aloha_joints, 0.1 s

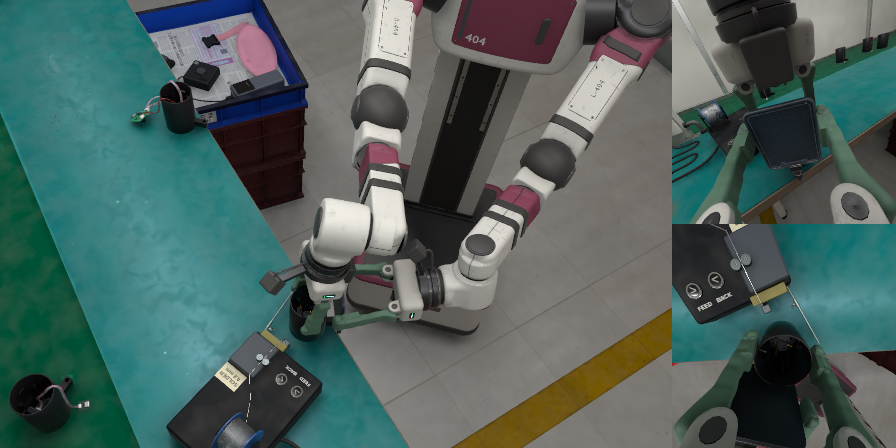R joints 71 6 33 3 -98 -106, 622 -210 75, 10 -16 -98, -89 -46 -1, 60. L joints 54 -12 47 77 -48 104, 604 -163 98, 35 -94 -6, -94 -35 -1, 72. Torso joints 625. Camera 1068 -110 976, -56 -9 -83, -25 97 6
[0.946, -0.202, 0.820, 1.347, -0.840, 1.809, 0.72, 1.248, 0.103, 0.575, 0.061, -1.713, -1.844, 0.60, 0.625]

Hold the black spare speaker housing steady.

[0.960, -0.201, 0.786, 1.355, -0.832, 1.802, 0.63, 1.260, 0.108, 0.537, 0.079, -1.695, -1.851, 0.51, 0.623]
